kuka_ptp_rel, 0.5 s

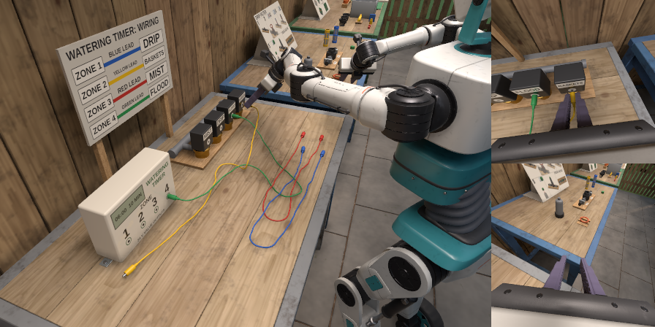R joints 94 28 -102 100 -133 94 108, 603 -201 145, 61 -41 -68, -56 -83 0, 35. L joints 82 4 -89 38 -134 74 78, 744 186 82, 50 37 -78, 59 -81 0, 12. Torso joints 355. Base. Camera -302 843 691, 69 -42 -59, -53 -85 -1

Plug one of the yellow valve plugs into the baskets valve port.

L: PTP_REL {A1 0.02, A2 -1.34, A3 0.27, A4 -4.00, A5 0.42, A6 -1.73, A7 -2.14}
L: GRIP(0.0)
